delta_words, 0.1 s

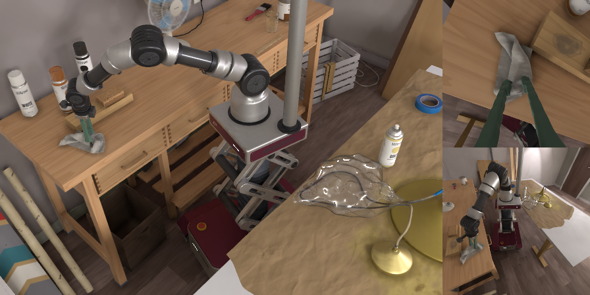R -566 1197 1338, -11 97 20, 7 -19 98, 24. Camera 2111, -2 69 72, 100 3 0

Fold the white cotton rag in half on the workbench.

R right 6 up 1 away 1 tipaway 7 ccw 12 tipleft 2 open 5
